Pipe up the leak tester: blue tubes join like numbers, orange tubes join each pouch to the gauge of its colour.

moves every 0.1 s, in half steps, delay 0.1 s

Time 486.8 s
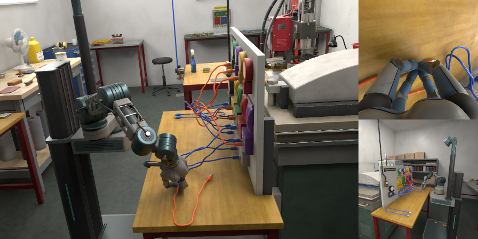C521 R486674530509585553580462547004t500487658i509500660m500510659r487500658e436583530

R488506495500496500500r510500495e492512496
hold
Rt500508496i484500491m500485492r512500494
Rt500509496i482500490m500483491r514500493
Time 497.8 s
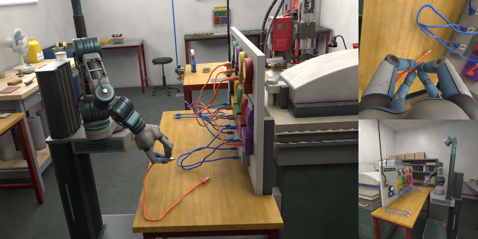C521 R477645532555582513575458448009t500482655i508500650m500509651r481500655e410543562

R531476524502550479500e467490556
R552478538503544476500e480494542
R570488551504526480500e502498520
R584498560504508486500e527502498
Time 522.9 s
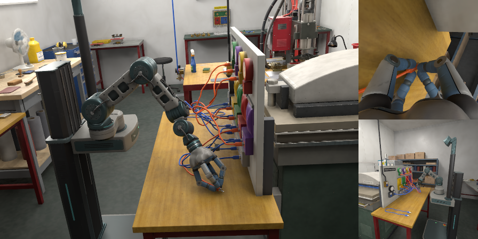C521 R523672519545569443475449418010t500481655i510500651m500509651r480500656e459569571

R439434498500484500500t500508497i496500498m500496498r515500493e401444491
R423426501500478500500t500509496i494500497m500494497r516499492
R413426504501476502500t500512495i491500495m500491495r519499490
R411430509503472501500t500514493i488500493m500488493r522499488
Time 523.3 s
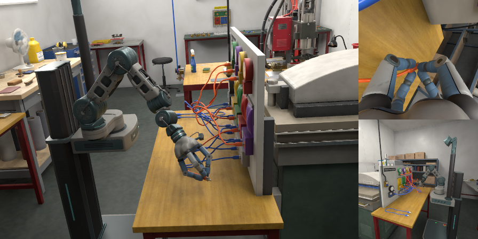C521 R510658519552569449485448416011t500480656i510500651m500510652r480500656e441558569

R409430512503470501500t500516492i486500491m500486491r525499485
R415422516503468501500t500517491i483500489m500484489r527499483
R429414520501468502500t500519489i481500486m500481486r530499480
R451404524500468500500i482500487m500482487r529499481
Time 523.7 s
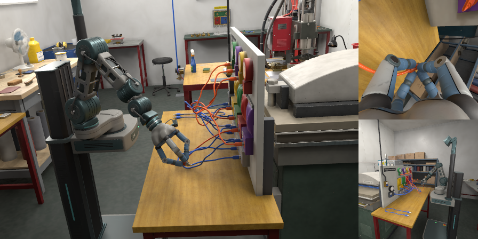C521 R492642522561570461504449414009t500481656i509500651m500509651r481500655e412546570

R468396525500468500500r529499481
R489390526502470499500
R505388528502472499500
R519390528500476500500
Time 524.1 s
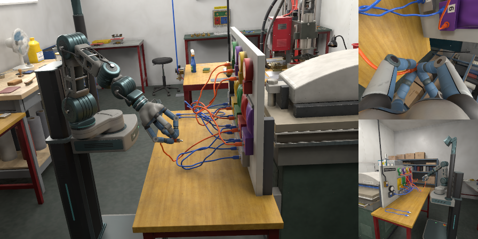C521 R487620528568569475521449417009t500481655i509500651m500509651r481500655e392541579

R531392526500476500500
R543396524499478498500
R555402521499480498500t500517490r529499481
R569412518499482498500
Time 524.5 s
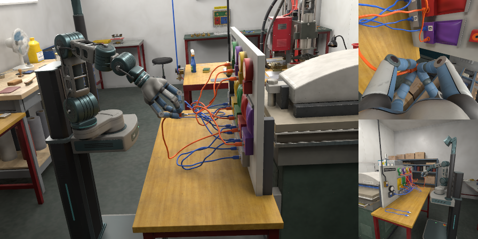C521 R494598533571569486534448422009t500481655i509500651m500509651r481500655e388541581

R584426514501484497500
R597444508501486496500e572510457
R606458505499490496500e582514455
R610470503499492498500
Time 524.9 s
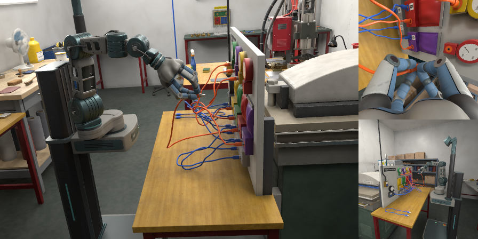C521 R512584536574568494542448426009t500481655i509500651m500509651r481500655e400541575

R609476500
R597486497500496500500
R579492498
R558498499
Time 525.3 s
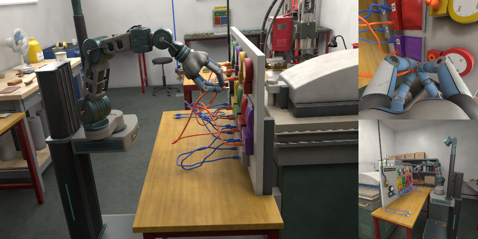C521 R533580536573568498546449427009t500481655i509500651m500509651r481500655e420545567

R539500498
R519500500
hold
Rt500512494i489500493m500489493r522499487
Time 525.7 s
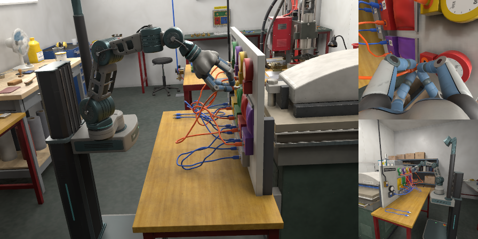C521 R540580536573568497545448427009t500481655i509500651m500509651r481500655e428547565

R500500500t500507497i497500498m500497498r514498492
Rt500505498i499500499m500499499r511498494
Ri499500499m500499499r511498494
Rr512498494
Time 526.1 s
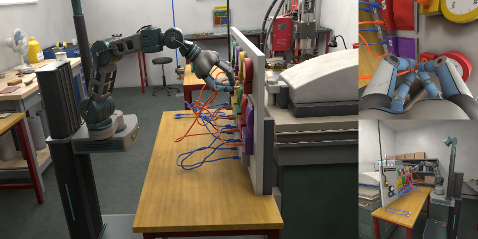C521 R540580536574568497545448427012t500479656i511500651m500510651r480500655e428547565

Rt500507497r512498494
Rr511498494
Rr511498494
Rr511498494
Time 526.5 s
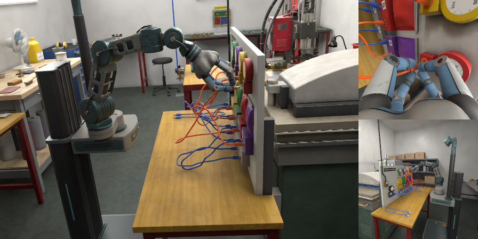C521 R540580536574568497545448427013t500479656i511500652m500511652r480500655e428547565

Rr512498495
Rr512498495
R502500499501500502500r511498495
R506500500500498506500r512498494
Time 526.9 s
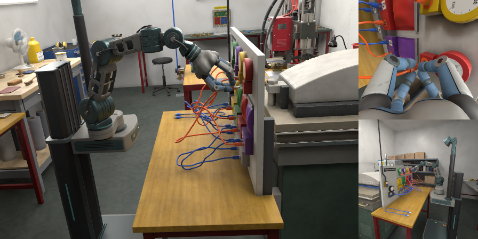C521 R540580536574568497545448427013t500479656i511500652m500511652r480500655e428547565

R510502499499498511500r512498494
R513502500r512497494
R511500501r512497494
R508500500r512497494
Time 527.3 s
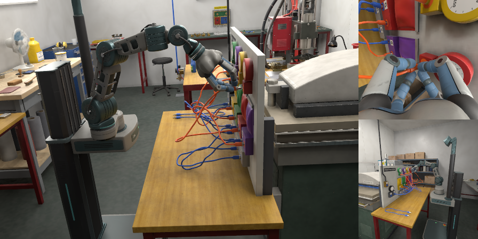C521 R542580536570571498548450428013t500479656i511500652m500511652r480500655e433548564

R510500499r512497494
R511498501r512497494
R510498499r512497494
R510496499i497500499m500497499r512497494
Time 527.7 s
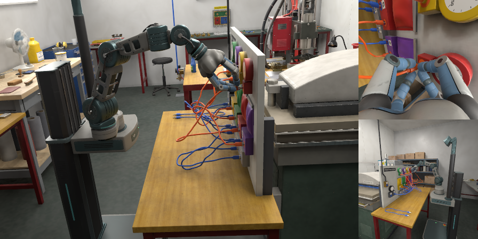C521 R544580536570571498548450428013t500479656i511500652m500511652r480500655e435549563

R513498500t501510496i493500497m500493497r516497492
R515500502t501513494i490500494m500490494r519497489
R517502501t501515493i487500492m500487492r522497488
Rt501517491i484500490m500485490r525497485
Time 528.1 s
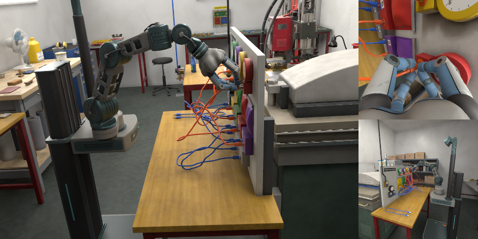C521 R545579536570572497548450428011t500479656i510500651m500510651r481500655e437549563

Rt501519490i482500488m500482488r527497483
Rm500482487r527497482
Rt501519490r527497483
Rt501519490r527497483
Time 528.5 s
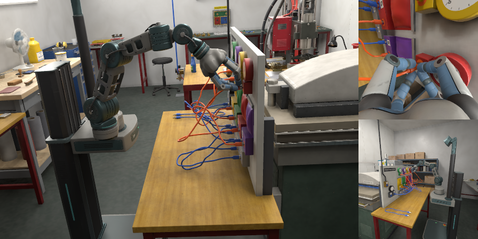C521 R546580535570572498548451428010t500480656i509500651m500509651r482500654e438549563

Rt501519490m500483488r527497483
Rt501519490r527496483
Rt501519490r527496483
Rt501529481i470500474m500470474r539497468
R509500503t501531479i467500471m500468471r542497465
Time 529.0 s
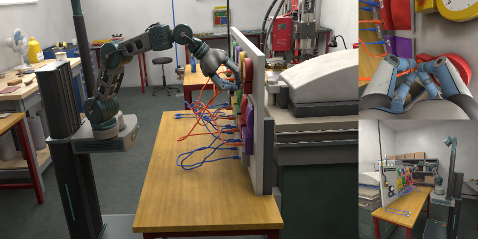C521 R546580535570572498548451428010t500480655i509500651m500509651r482500654e438549563

Rt501532478i467500469m500467469r543497463
R514500504t501531479r543497464
R516502503t501531479r543497464
R520502502t501531479i467500470r543497464
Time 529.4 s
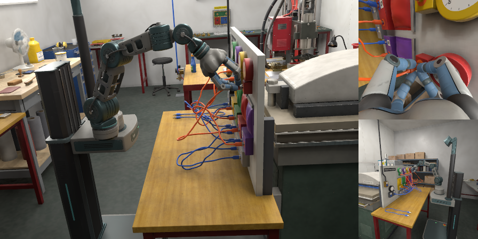C521 R546580536570572497548451428008t500481655i508500650m500508650r482500654e438549563

R521502502t501531479r543497464
R524502503t501531479r542497464
R526504502
R528504502
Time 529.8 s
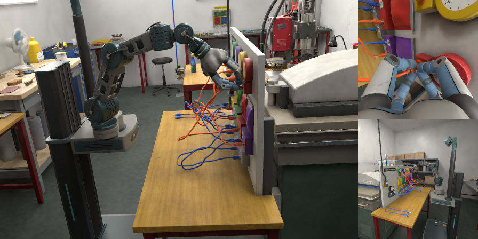C521 R546579535569572497549451428008t500481655i508500650m500508650r482500654e439550562

R530506503
R532506503
hold
hold
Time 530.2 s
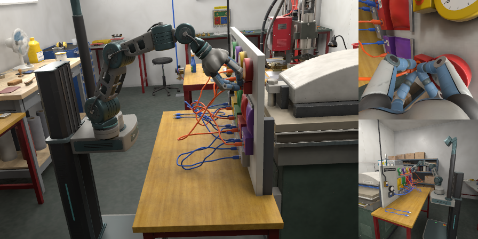C521 R547580536569572497549451428008t500481655i508500650m500508650r483500654e440550562

R526504502
R523504501
R515502502
R506502500
R502502499
R500500500
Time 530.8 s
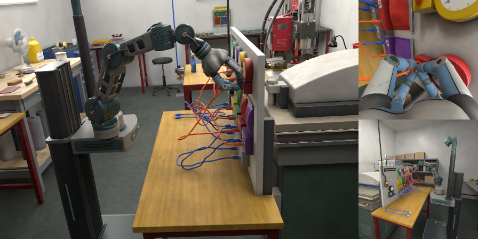C521 R547580536570572497548451428008t500481655i508500650m500508650r483500654e439550563

R500500500
R500500500
hold
R499500498t500529481i470500474m500471474r539500469
Rt500532478i467500470m500467470r543500464
R496500499
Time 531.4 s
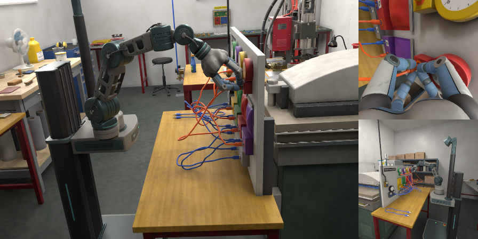C521 R547580536570571498548450428008t500481655i508500650m500508650r483500654e438549563

R493500498
hold
hold
R498498501500500500500
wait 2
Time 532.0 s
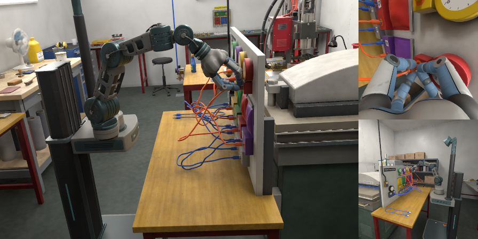C521 R547580536571571497548450428008t500481655i508500650m500508650r483500654e438549563

hold
R500500500
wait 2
Ri468500470m500468470
Rt500531479r542500464
Rt500527484i473500478m500474478r537500472
R498500501t500521488i480500485m500480485r530500480
R485498500t500510495i490500494m500490494r514500492
R465496502t500500499i501500500m500501500r499500500
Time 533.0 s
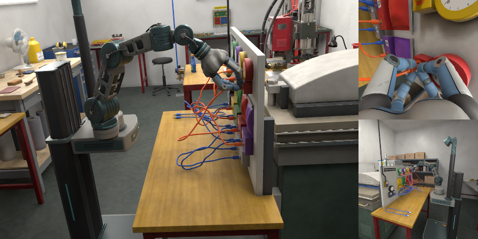C521 R547580536571571497548450428009t500480655i509500651m500508651r482500654e438549563

R435490506t500498500i502500500m500502500r498500500
R405484511501498502500t500500499i499500499m500499499r501500499
R398474521502494499500t500497501i506500501m500506501r496500501
R392470531502490499500t500496502i510500504m500510504r495500502
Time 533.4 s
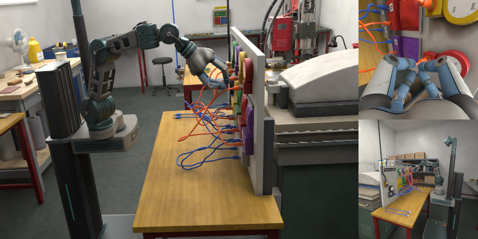C521 R533577537571571498548450428012t500480655i512500652m500511652r481500654e427546566

R389466547501482502500t500495503i511500505m500512505r494500503
R392468565499476504500t500496502i510500504m500510504r495500502
R414478586499470509500m500507503r496500502
R430488606497462511500i504500501
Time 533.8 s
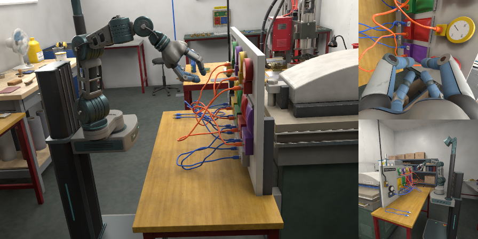C521 R511570548570571507557450435029t500475657i523500656m500523656r476500657e408542572

R446498617497458511500t500499500m500503501
R456504621497456511500
R461510625499454509500i501500501
R468512627500454506500
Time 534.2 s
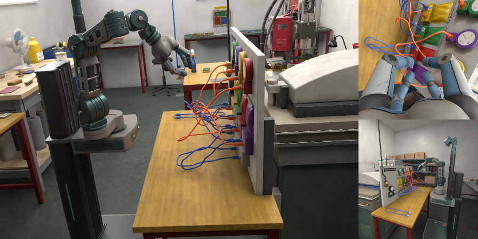C521 R499570573561576523576453456033t500474657i525500657m500526657r474500658e404541575

R473516628500452506500
R477522629500452506500
R481528627499452504500
R481532627497450503500
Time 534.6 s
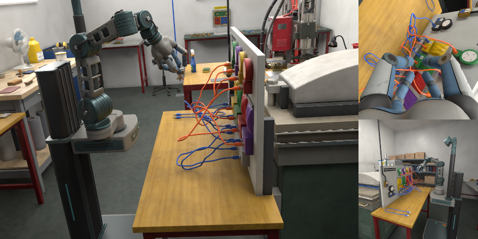C521 R493574600547578541588455484034t500474657i526500658m500526657r474500658e405541578

R482538625494450502500
R486546622494450502500
R486550617495448504500
R488554617497448503500
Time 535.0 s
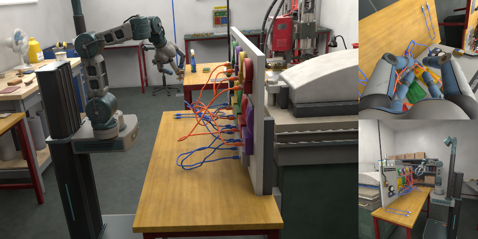C521 R489582626529581551588457519034t500474657i526500658m500526657r474500658e408541579

R492560616497448503500
R491564614496448501500e581508519
R494568609497446503500e592514532
R493572607499446503500e603522548
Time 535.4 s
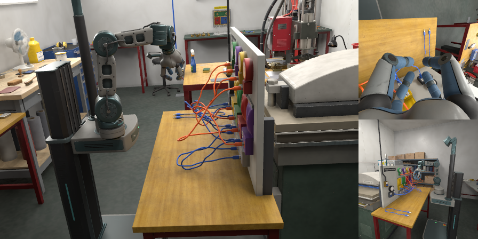C521 R486595650506583555575460552034t500474657i526500658m500526657r474500658e423541582

R498576607501446504500
R498578607504446505500
R499578605506446505500
R501578602508448504500
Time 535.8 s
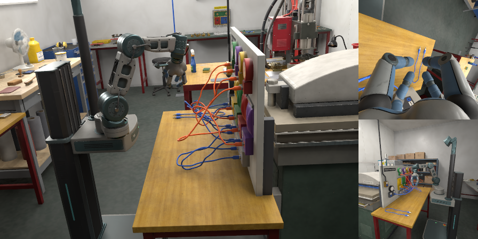C521 R485611673481583553550462578034t500474657i526500658m500526657r474500658e446547594

R500578601508448504500
R499576597509448503500
R500576594509448503500
R501576590509448503500
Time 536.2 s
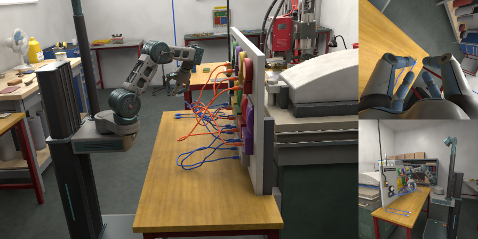C521 R484628693458579545518458589034t500474657i526500658m500526657r474500658e470559614

R501576585507448502500
R502576579504448501500e572558630
R501576571503450501500e559548635
R501578563501456504500e547550632
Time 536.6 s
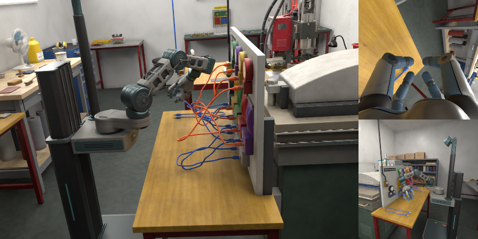C521 R484644710442576529484454587034t500474657i526500658m500526657r474500658e489573640

R501576550501466504500e532552609
R501568535501476502500e517546581
R500554521500486500500e505530551
R502540512e502516527
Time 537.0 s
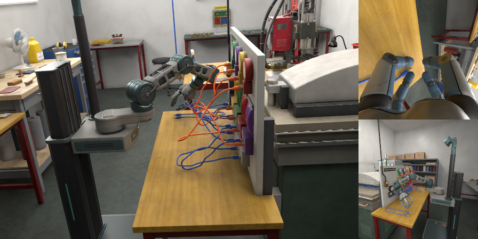C521 R484659719434574516466453581034t500474657i526500658m500526657r474500658e496584663

R501522504e500504508
Re500498500
hold
hold
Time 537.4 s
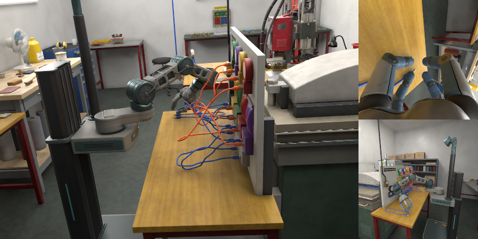C521 R484663720434574515465453581034t500474657i526500658m500526657r474500658e496587667

R500512500e501500502
R500526500e502504506
R500534500e502508506
R503534501
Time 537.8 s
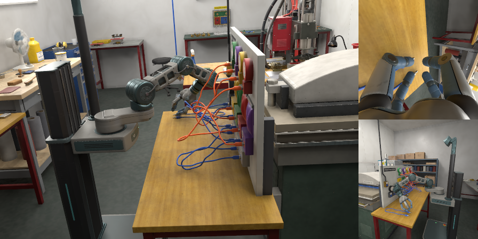C521 R484667720434574515465453581034t500474657i526500658m500526657r474500658e496587667

R503532501
R503528501501500497500
R500516500
hold
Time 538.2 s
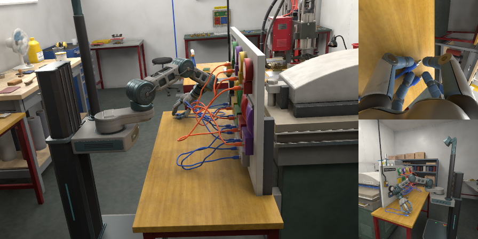C521 R484673721435574515464453581033t500474657i526500658m500526657r474500657e497590667

hold
Rt500499501
R500502500r498500500
R502502499499500504500
R504502499500500508500t500504501i494500500m500494500r505500501
